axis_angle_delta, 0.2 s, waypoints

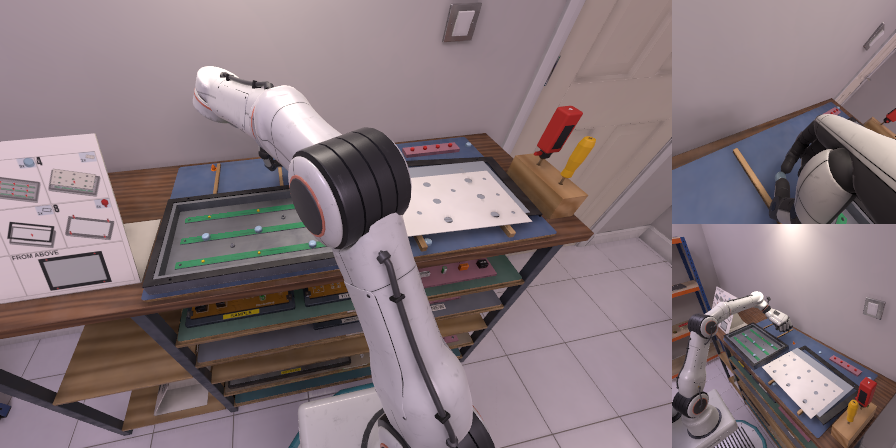R 733 138 55, 12 1 -99, 44 -90 4, 2, tips 24 49 155, 26 81 157, 9 63 94, -14 59 84, -31 58 76. Base. Head -11 46. Camera 21 141 538, 68 -14 -72, -20 -98 0

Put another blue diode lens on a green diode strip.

position: -4.8 2.7 0.3; rotation: 0.02 0.26 -0.97 2.1; gripper: 0.0; thumb: 0.1 0.5 -0.2; index: 0.1 -0.4 -0.1; middle: 0.0 0.1 -0.3; ring: 0.0 0.1 -0.3; little: 0.0 0.1 -0.3
base: 0.0 0.0 0.0
